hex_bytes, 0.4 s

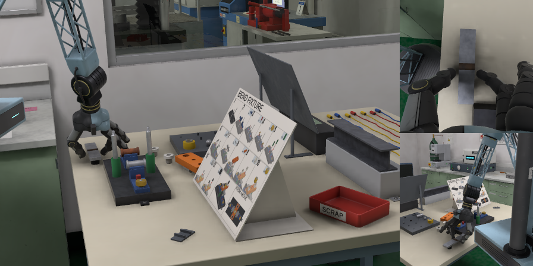R -373 608 1973, -10 91 41, 97 0 25, 46, tips 0 -36 175, 30 114 165, 0 34 178, -30 110 168. Base. Camera 642, -1 27 96, 100 4 0

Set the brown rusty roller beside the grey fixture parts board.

7E48196E28207EE7F0AA18007D980480083B7CF80082B8018008737A9800800800
